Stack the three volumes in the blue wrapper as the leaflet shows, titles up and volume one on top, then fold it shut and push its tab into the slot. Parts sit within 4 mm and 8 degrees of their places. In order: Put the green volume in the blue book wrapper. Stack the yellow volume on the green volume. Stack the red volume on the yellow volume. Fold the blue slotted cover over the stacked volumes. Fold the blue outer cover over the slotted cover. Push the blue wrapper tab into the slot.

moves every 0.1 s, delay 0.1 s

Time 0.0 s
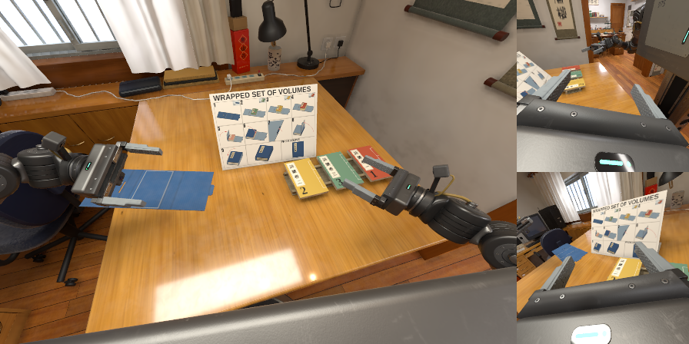C551 R562596329428507569569505572110e635609225 L441580310600507494492525404110e349587251

hold
B497500504
B490500515
B480499531
R499498497 L499499496 B470499545
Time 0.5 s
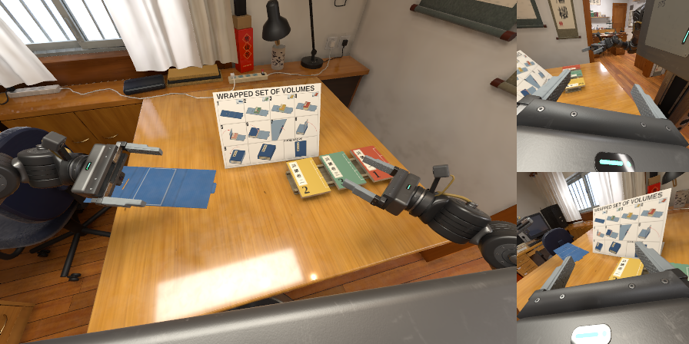C551 R562596329428507569569505572110e635608224 L441580309600507494492525404110e349587253

R498498497 B462498556
B455497566
L500499499 B452497572
R500499499 B452497571
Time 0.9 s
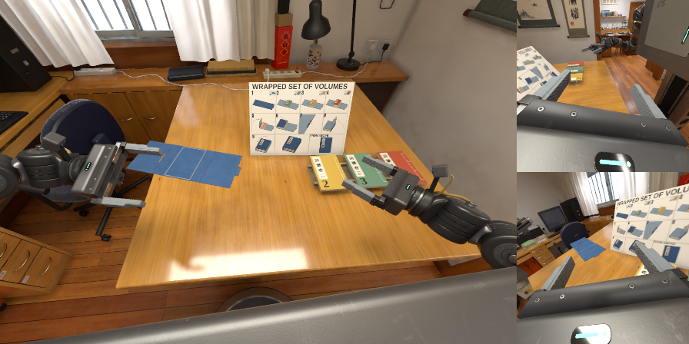C551 R561596329428507569569505572110e635609225 L441580309600507494492525404110e350587257

B451497571
B455497566
B461498557
R501501501 B469498546
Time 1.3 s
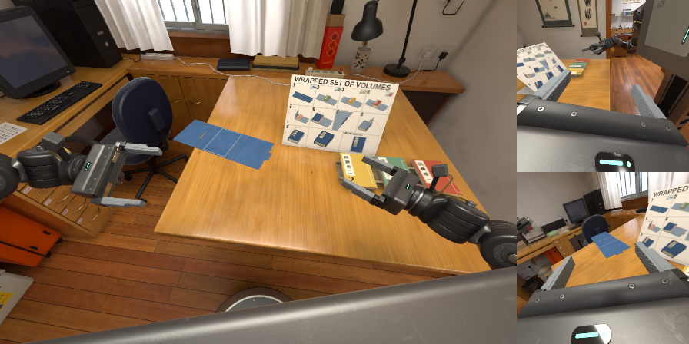C551 R561596329428507569569505572110e635609226 L441579310600507494493526404110e350587257

B478499532
B488499517
R501501502 L501501503
R502501501
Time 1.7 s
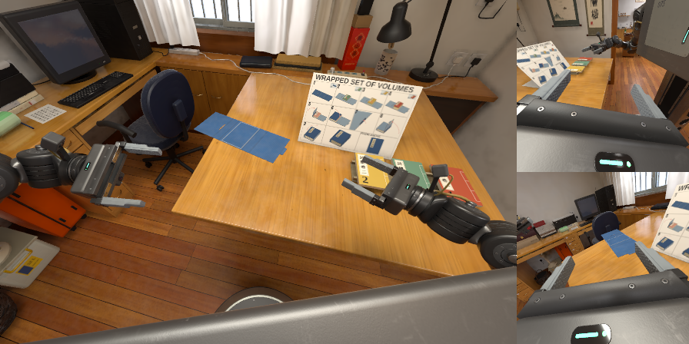C551 R561596329428507569569505572110e635609227 L441579310600507494493526404110e349587252

L501500502
hold
hold
hold
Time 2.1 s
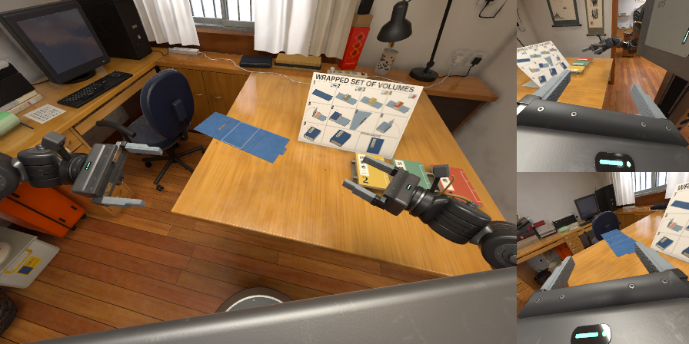C551 R562596329428507569569505572110e635609225 L441579310600507494493525404110e349587251

hold
hold
R500504500e500505500 L500504500e500505500
R500512500e500512500 L500512500e500512500
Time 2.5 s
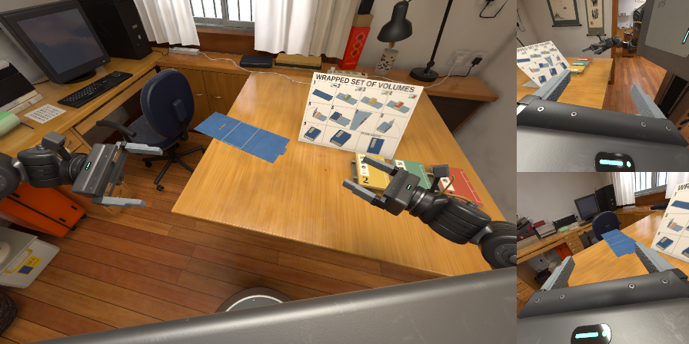C551 R562596329428507569569505572110e635608225 L441579310600507494492525404110e349587251

R500521500e499520499 L500521500e500520500
R500527500e498524498 L500527500e500523499
R500528500e498526498 L500528500e500524499
R500525500e499524499 L500525500e500524500
